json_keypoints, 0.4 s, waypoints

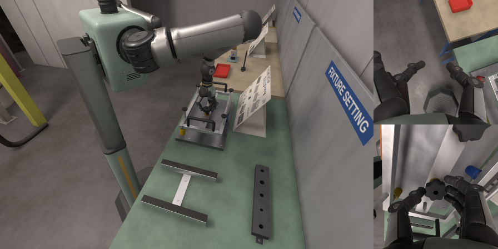R 424 -162 144, 1 -5 -100, 91 -41 3, 42, tips 0 -31 145, 23 25 147, 0 29 147, -23 25 147. L 527 337 243, 57 14 -81, 26 -96 2, 44, tips 0 31 145, 23 -102 129, 0 -30 147, -23 -100 132. Base. Camera -150 -821 772, 41 63 -66, 83 -56 -2
{"right": {"points": [423.0, -157.0, 264.0, 396.1, -149.8, 143.3, 452.5, -175.1, 145.0], "thumb": [0.0, -30.9, 145.0], "index": [23.0, 25.2, 146.7], "middle": [0.0, 28.6, 147.1], "ring": [-23.0, 25.1, 146.8]}, "left": {"points": [459.3, 320.4, 340.3, 535.9, 306.5, 243.6, 519.1, 367.8, 242.4], "thumb": [0.0, 31.5, 145.2], "index": [23.0, -102.4, 129.1], "middle": [0.0, -29.9, 147.1], "ring": [-23.0, -99.6, 131.8]}, "base": [0.0, 0.0, 0.000]}

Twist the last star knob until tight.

{"right": {"points": [423.7, -157.1, 264.0, 405.1, -151.1, 143.5, 443.9, -174.6, 144.9], "thumb": [0.0, -10.0, 138.3], "index": [23.0, 14.7, 143.6], "middle": [0.0, 16.8, 143.5], "ring": [-23.0, 14.6, 143.7]}, "left": {"points": [459.6, 320.2, 340.3, 536.2, 306.2, 243.5, 519.4, 367.5, 242.3], "thumb": [0.0, 31.2, 145.2], "index": [23.0, -102.1, 129.3], "middle": [0.0, -29.7, 147.1], "ring": [-23.0, -104.0, 127.6]}, "base": [0.1, 0.0, 0.000]}
